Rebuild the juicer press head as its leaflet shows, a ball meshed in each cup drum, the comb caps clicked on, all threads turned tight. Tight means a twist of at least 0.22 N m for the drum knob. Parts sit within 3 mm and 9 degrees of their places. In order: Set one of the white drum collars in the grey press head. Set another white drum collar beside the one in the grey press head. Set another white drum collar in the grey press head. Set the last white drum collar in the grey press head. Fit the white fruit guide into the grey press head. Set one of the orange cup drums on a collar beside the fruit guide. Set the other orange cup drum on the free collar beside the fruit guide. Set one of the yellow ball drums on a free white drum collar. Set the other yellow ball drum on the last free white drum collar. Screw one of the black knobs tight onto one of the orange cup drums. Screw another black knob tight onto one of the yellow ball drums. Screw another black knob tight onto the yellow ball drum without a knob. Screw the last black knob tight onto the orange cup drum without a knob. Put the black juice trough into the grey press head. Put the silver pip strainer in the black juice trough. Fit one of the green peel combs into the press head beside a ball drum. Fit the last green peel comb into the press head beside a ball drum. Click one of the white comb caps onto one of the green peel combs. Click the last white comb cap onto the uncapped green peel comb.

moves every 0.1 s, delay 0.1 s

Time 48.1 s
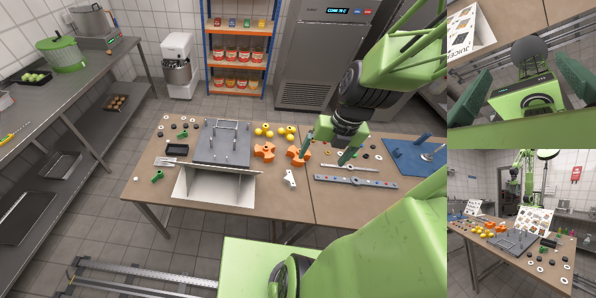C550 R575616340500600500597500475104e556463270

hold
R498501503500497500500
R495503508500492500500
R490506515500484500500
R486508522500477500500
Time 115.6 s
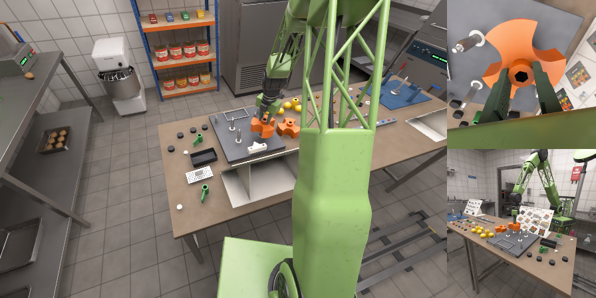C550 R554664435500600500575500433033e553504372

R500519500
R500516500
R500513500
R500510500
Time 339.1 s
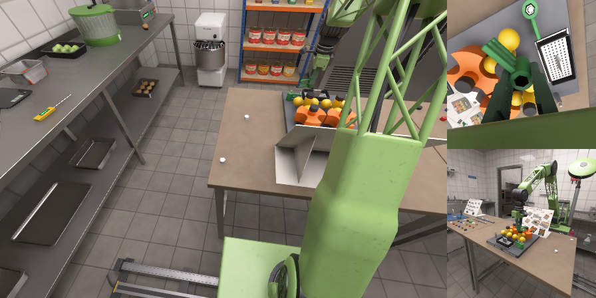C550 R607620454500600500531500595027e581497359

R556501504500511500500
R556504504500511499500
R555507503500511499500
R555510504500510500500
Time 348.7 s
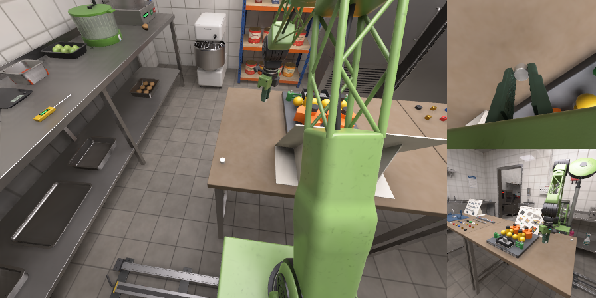C550 R554639449500600500562500579021e554498364

R549490525
R549492525
R546495524
R540498521
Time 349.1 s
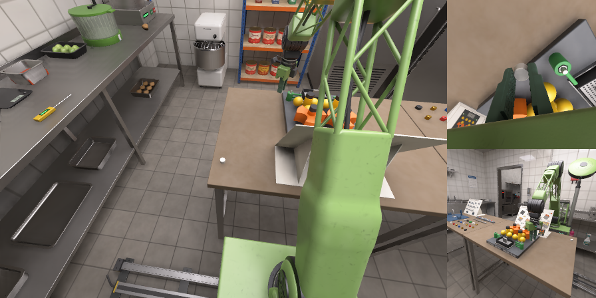C550 R575634460500600500561500579021e565502368

R530501515
R519504510
R509504505
hold
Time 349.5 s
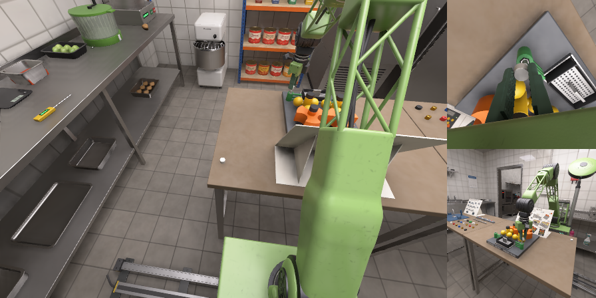C550 R589635467500600500562500579021e573507373

hold
hold
hold
R500504500
R500509499
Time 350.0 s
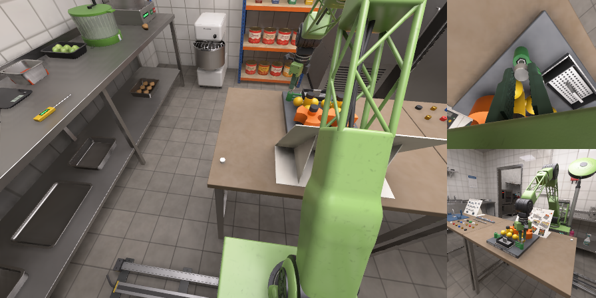C550 R590635467500600500562500579021e573507373

R500511500
R500509500
R500509500
R500509500
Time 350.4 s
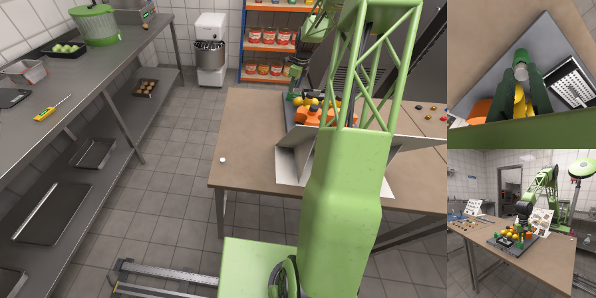C550 R590638467500600500562500579021e573508374

R500507500
R500507500
hold
hold
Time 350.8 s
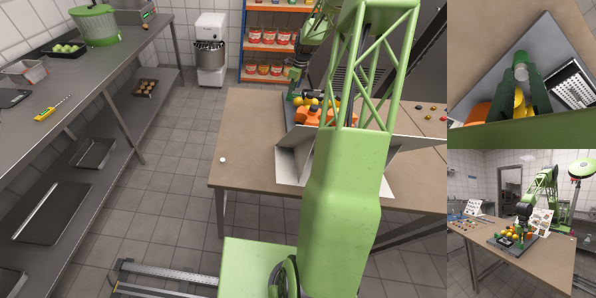C550 R590641468500600501562499579021e573509376

R500502499
R500499499
R500498499
hold
hold
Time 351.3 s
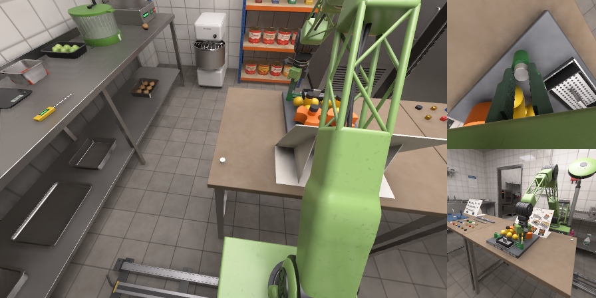C550 R590641467500600500562499579021e573509375

R500500500500500500500
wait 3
R500500500500500500515
hold
hold
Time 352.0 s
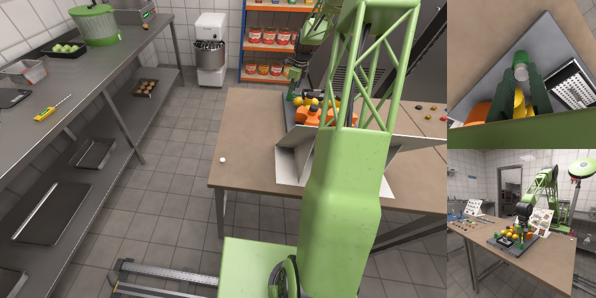C550 R590641467500600500562499579024e573509375

hold
R500498500
R500492499
R500487499499500500500
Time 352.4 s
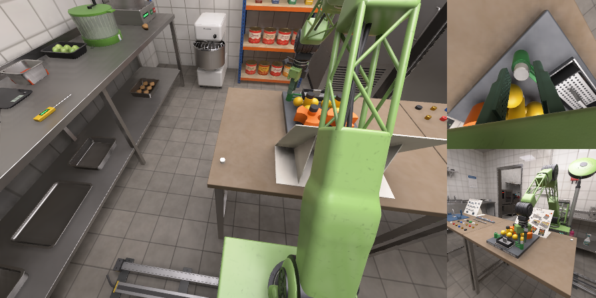C550 R590640467500600500562500579036e573509375

R500483500
R499483501
R499485499
R500490500
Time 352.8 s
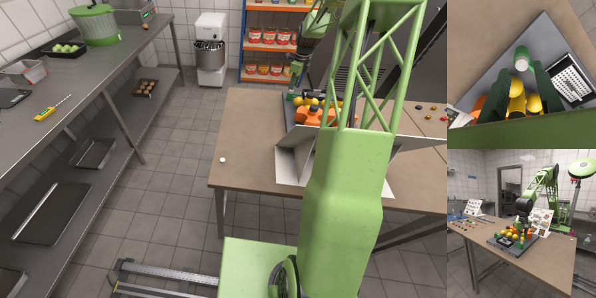C550 R589633467500600499562500579036e573507373

hold
R500499500
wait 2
B500500503
B500500515
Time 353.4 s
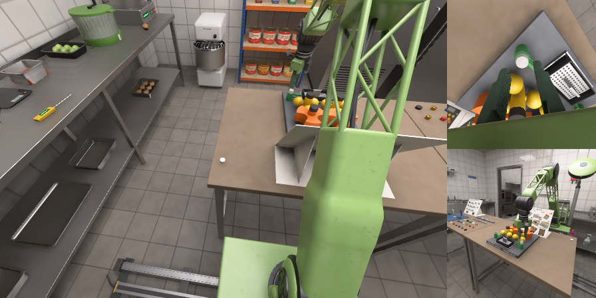C550 R589631467500600499562500579036e573506372

B500500533
B500500550
B500500559
B500500560
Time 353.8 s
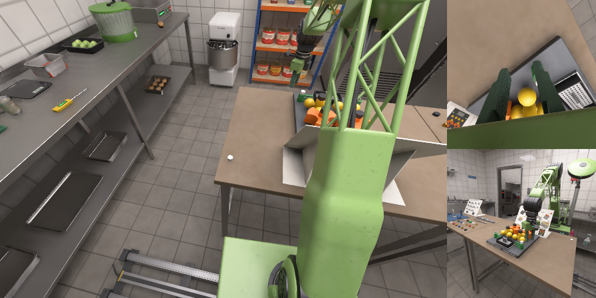C550 R589631467500600499562500579036e573506372

B500500552
R501500500500500501500 B500500537
B500500518
R501500500
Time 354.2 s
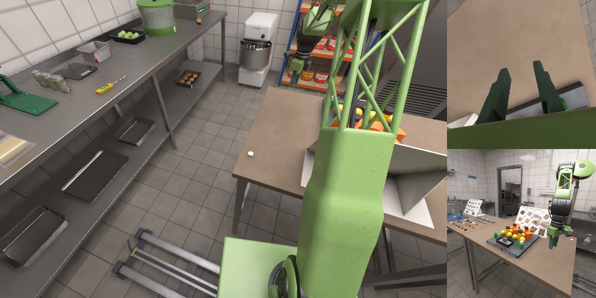C550 R590631467500600499562500579036e573506372

hold
hold
hold
hold
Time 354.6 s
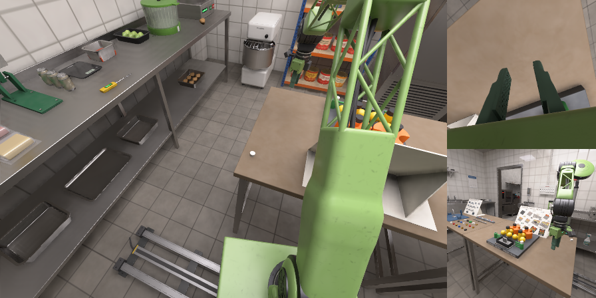C550 R589631467500600499562501579036e573506372

R496501493500500500503
R491503485
R483504475
R478506467
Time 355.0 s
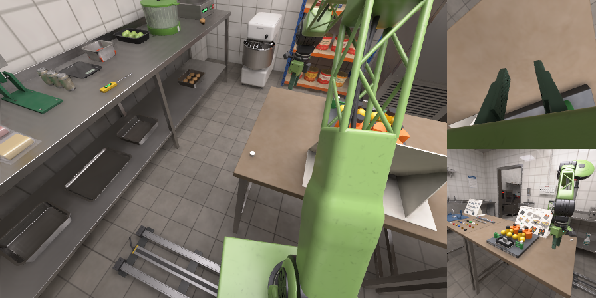C550 R587632463500600500562501579039e572504370

R474506459
R473507455
R471508455
R471507454
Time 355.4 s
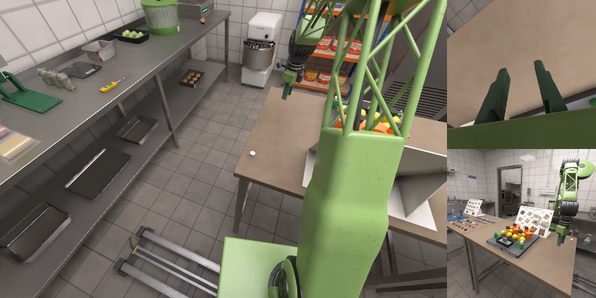C550 R576635445500600500562500579039e566496361

R471507454
R471507455
R471508455
R471508454
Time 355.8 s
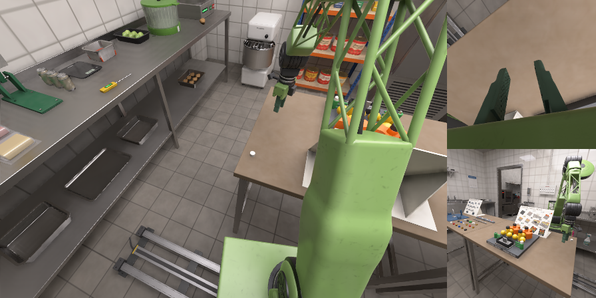C550 R563639426500600500562500579039e559489351

R471508454
R471507455
R471507455
R471507454
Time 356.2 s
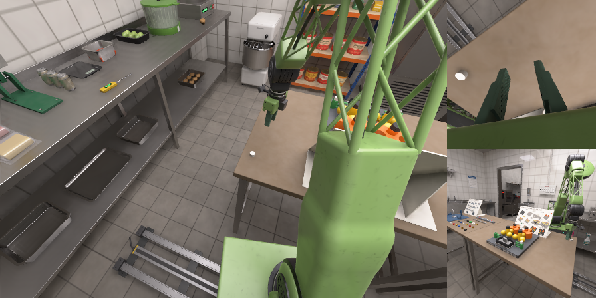C550 R551642406500600500562500579039e553484342

R471508454
R472508455
R474507459
R477506464
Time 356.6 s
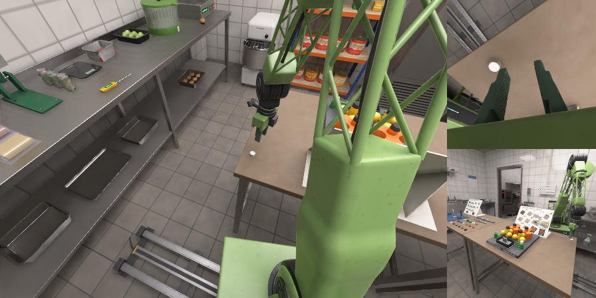C550 R539645387500600500562500579039e546480334

R483504473
R489503483
R495502492
hold
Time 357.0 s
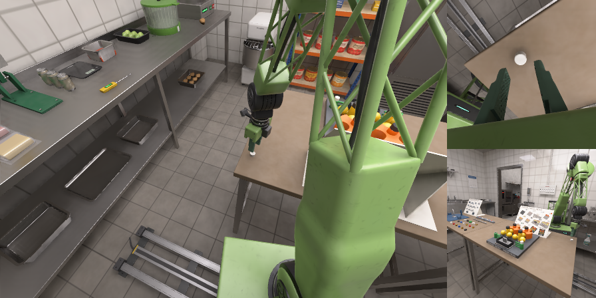C550 R532647377500600500562500579039e541478330

hold
hold
R499507501
R499514502
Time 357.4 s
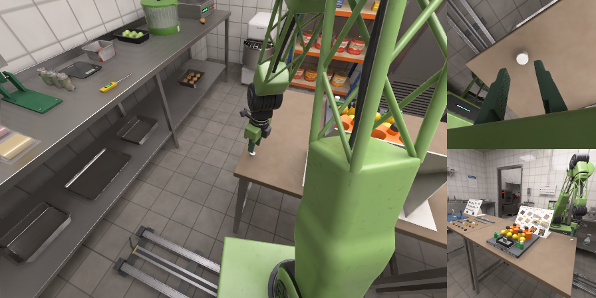C550 R532647377500600500562501579039e541478330

R500520502
R501522501
R500520501
R499515501
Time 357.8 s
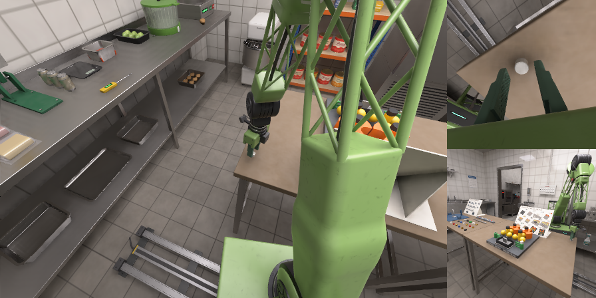C550 R532655377500600499562501579039e539483339

R500507499
hold
hold
hold
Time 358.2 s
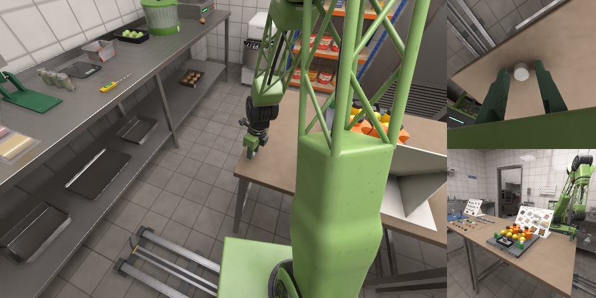C550 R532659377500600499562501579039e538485343

R500500500500500500461
hold
hold
hold
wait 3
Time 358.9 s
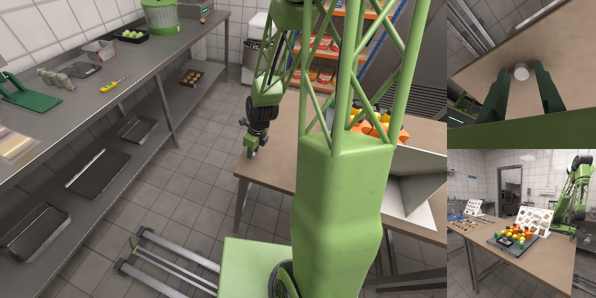C550 R532659377500600499562501579033e538485343

hold
hold
hold
R500499500
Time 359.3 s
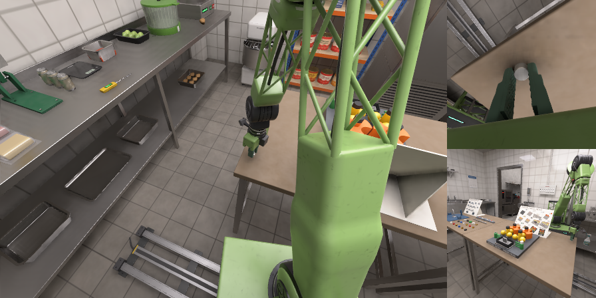C550 R532659377500600499562501579021e538485343

R500493500
R500485500
R500473500
R500465500
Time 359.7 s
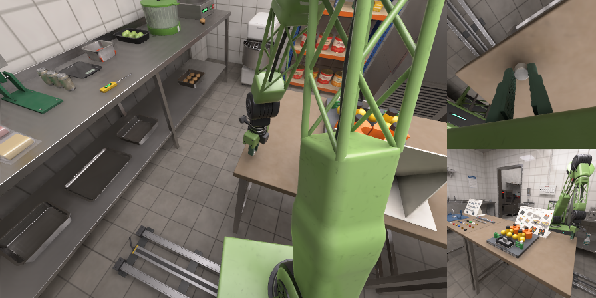C550 R532654377500600499562501579020e539483339

R500458500
R500456500
R500454501
R500454500
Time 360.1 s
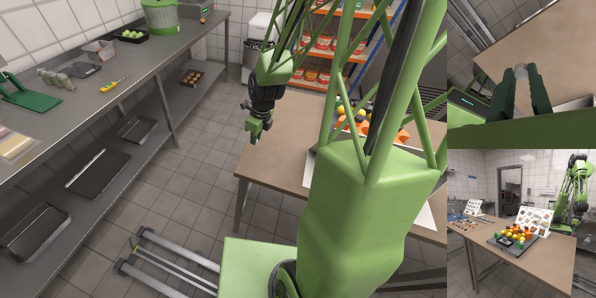C550 R532636377500600500562501579020e542475321

R500454500
R500455500
R500458500
R500463500
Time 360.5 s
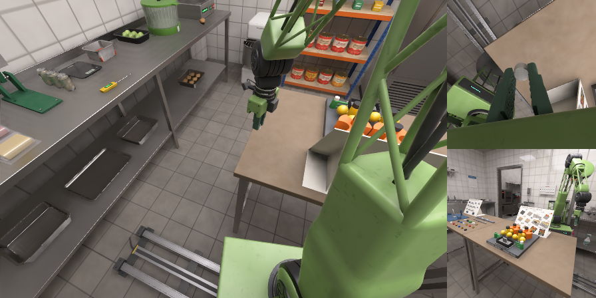C550 R532616377500600500562501579020e546469302

R500473500
R500482501
R500491501
hold
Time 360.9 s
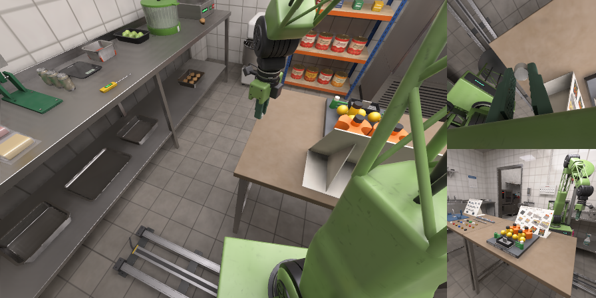C550 R532606377500600500562501579020e547466292

hold
hold
B500499495
B500498481
B499496463
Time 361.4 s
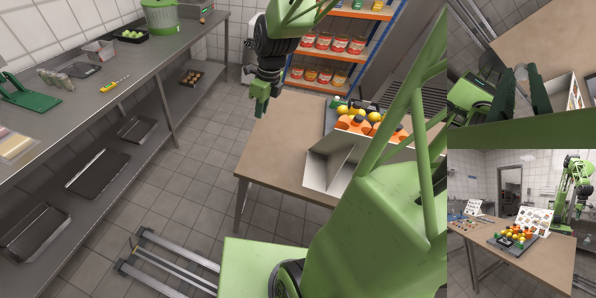C550 R532605377500600499562501579020e548466292

B499495448
R500500500 B499494441
B499494442
B499495451
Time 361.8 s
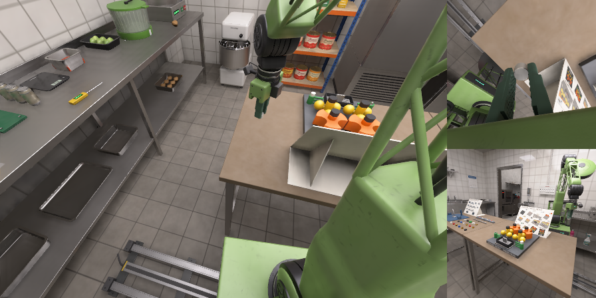C550 R532606377499600499562501579020e547466292

B500496466
B500498485
R500500500500500499500
hold
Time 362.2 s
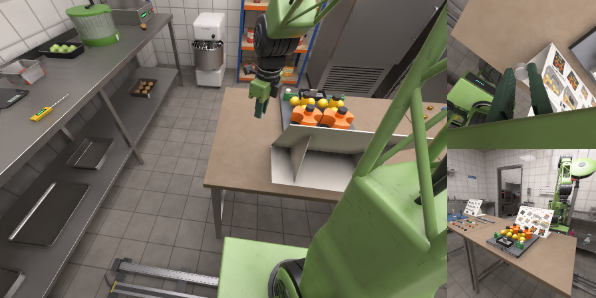C550 R532606377499600499562501579020e547466292

hold
hold
hold
R506500504
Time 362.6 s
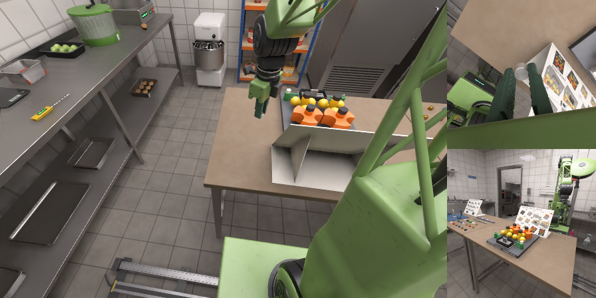C550 R532605377500600499562500579020e547466292

R514500509500499500500
R525501517
R533502522500498500500
R539504526500497500500
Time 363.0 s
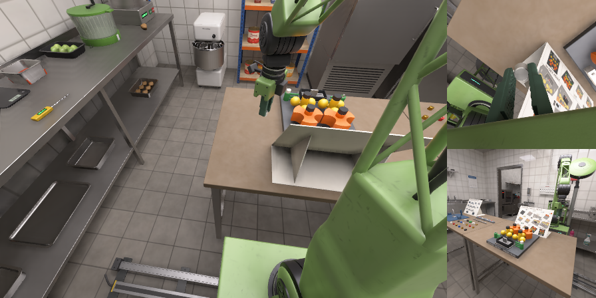C550 R536606380500600499561501579020e549467295

R543505528
R545505530501498499500
R545506530500497499500
R544507529500497499500
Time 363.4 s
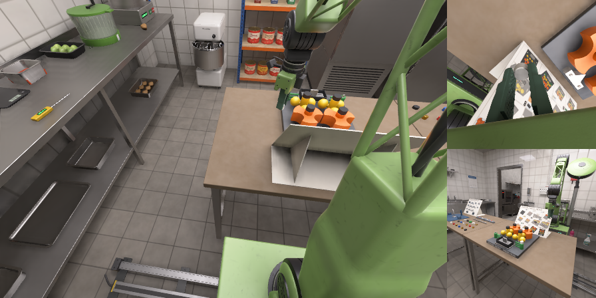C550 R555607393499600499558501581020e554469305

R544507530500498499500
R544507529501498499500
R545507529501497499500
R545508529500497500500
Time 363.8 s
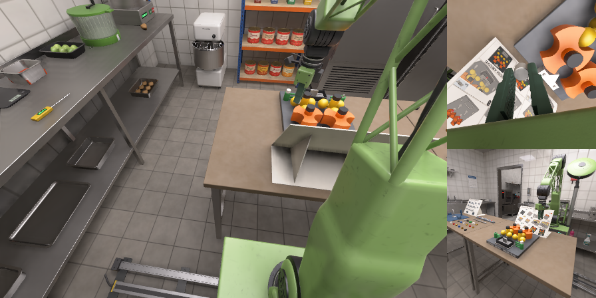C550 R574610405500600499555501584020e562473318

R544508529500497500500
R544508530
R544508529501498499500
R544509529501497499500
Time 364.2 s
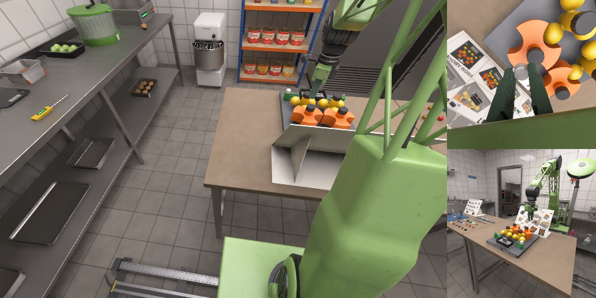C550 R593613418500600499552501586020e571479330

R543509529500497499500
R543510529500498500500
R544511529500498500500
R544511529501497499500
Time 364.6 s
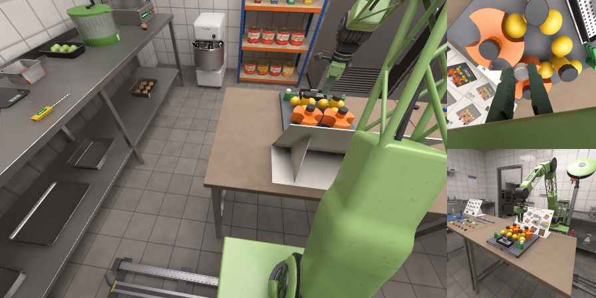C550 R610617429500600499548501587020e582487342

R543511529501497499500
R543512529
R544513529500498500500
R543515528500497500500
